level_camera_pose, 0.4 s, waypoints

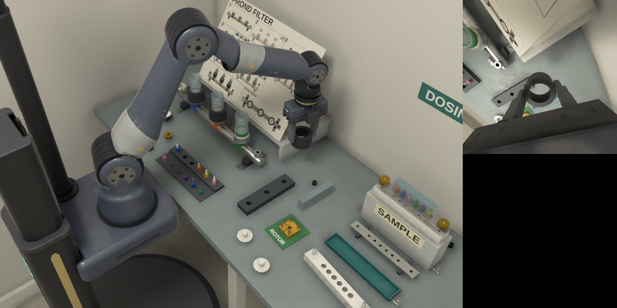R 194 944 1025, 0 100 -1, 92 0 39, 58. Base. Camera 1892, 0 70 71, 100 1 0
R548736506500600499592500539058 B500500500

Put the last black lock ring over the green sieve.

R526727514500600500535500594050
